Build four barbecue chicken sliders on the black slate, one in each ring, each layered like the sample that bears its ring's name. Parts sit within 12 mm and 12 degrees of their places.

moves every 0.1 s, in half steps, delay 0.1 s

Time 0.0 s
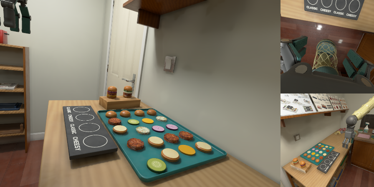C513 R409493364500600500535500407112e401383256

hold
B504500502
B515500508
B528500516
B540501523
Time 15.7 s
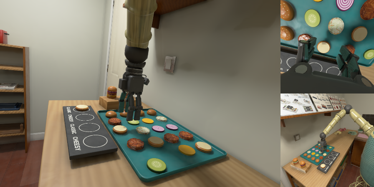C513 R502553386500600500548501412073e490419293

R592512450e526528448
R584514453e524528456
R574516459
R553516471
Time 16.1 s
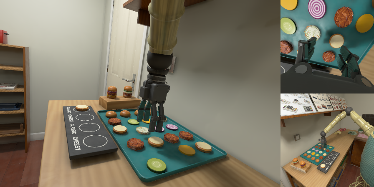C513 R519556377500600500548500412073e495424285

R531516482
R514512494
R504506500
hold
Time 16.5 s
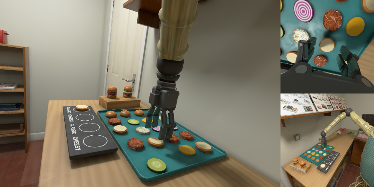C513 R525559374500600500548500412073e498427282

hold
hold
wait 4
R497508501
R498518499
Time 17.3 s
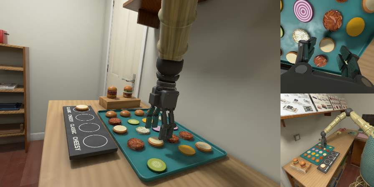C513 R525560374500600500548500412073e498427282

R498530499
R500536500e512522508
R500532500
R500522500
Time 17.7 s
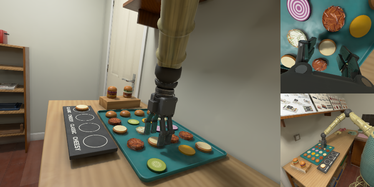C513 R525567373500600500547500412073e499431284

R499510502
R497504501
hold
hold
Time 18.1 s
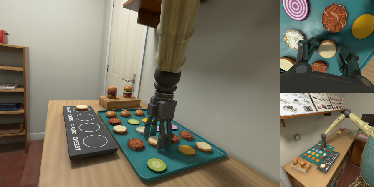C513 R525568374500600500548500412073e500432285

R500500500500500500478
hold
hold
hold
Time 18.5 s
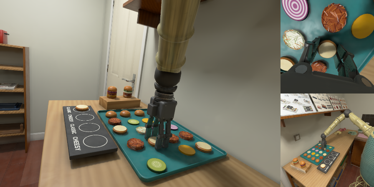C513 R525568373500600500548500412055e500432285

hold
R499496502500500500496
R499490502
R498476499
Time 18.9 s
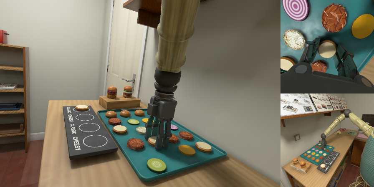C513 R525568374500600500547500412054e500431285

R493464501
R464460513
R432464524e478466513
R412472532e475464523
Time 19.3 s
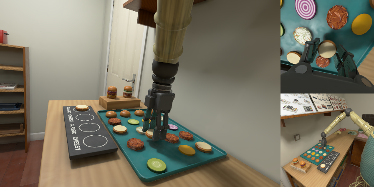C513 R517560376500600500547500412054e496425285

R405476533e472464533
R405482532e469466538
R404484534e468468540
R402486533e467470544
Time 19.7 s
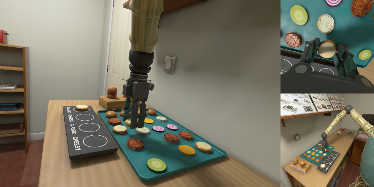C513 R497556383501600500547500412054e489417294

R402486533e466470545
R402490533e467474548
R402490533e463476551
R402494533e462478553
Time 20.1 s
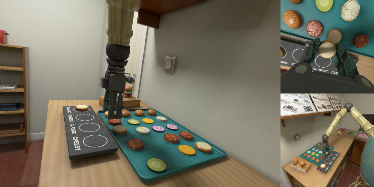C513 R478553389501600500547500412054e483412302

R403496532e461480554
R413500530e462484553
R424504526e467490548
R447506520
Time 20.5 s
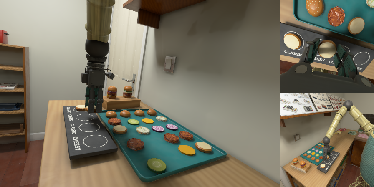C513 R456553397500600500547500412054e472406317

R468508511
R485508503
R495506502
hold
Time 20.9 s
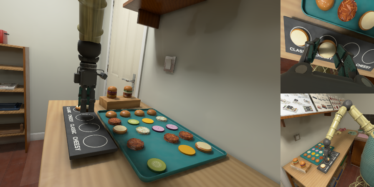C513 R452554398500600500547500412054e469406320

hold
hold
R500512500
R501526503
R501534503
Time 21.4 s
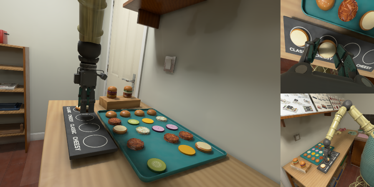C513 R452556399500600500548500412054e470408322

R499532502
R498520499e504512511
R500508500500500500519e505508503
hold
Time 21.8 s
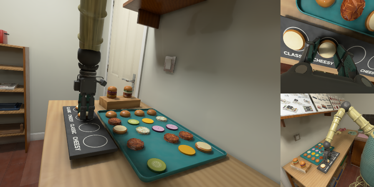C513 R452562399500600500547500412054e470410325

R500502500
hold
hold
R500496500
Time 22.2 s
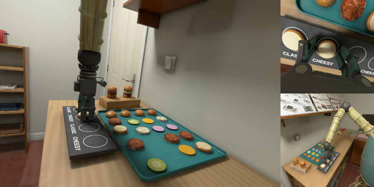C513 R452562399500600500548500412073e470410326

R502490501
R507476499
R518464496
R548460489e525494446
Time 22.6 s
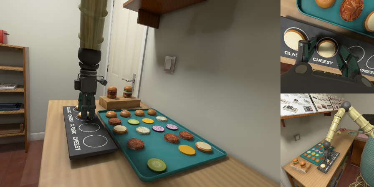C513 R453559399500600500548500412073e470408322

R580464484e542506431
R600474479e547514430
R604484476e543520437
R605490479e542522443
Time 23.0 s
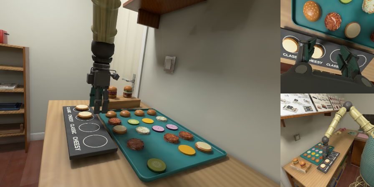C513 R468552396500600500548500412073e478409310

R605492479e540526448
R605494479e535526453
R606496477e532528455
R605498479e531530462
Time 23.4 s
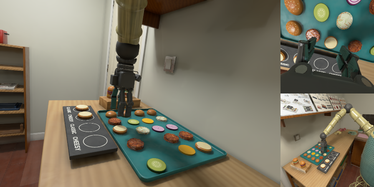C513 R491550391499600500548500412073e487415298

R605500479e529530465
R605502479e529532470
R605502479e527534473
R607504480e525536477
